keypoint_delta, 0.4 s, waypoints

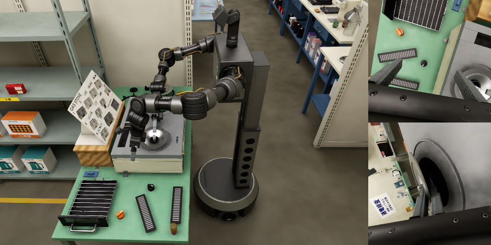R -213 1069 1171, -4 50 -86, 2 86 50, 8. L -279 954 911, -24 97 0, 0 0 100, 110. Base. Camera 2120, -2 65 76, 100 4 0

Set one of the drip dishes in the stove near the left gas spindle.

R500495502500507503500493495 L500499501 B500500500
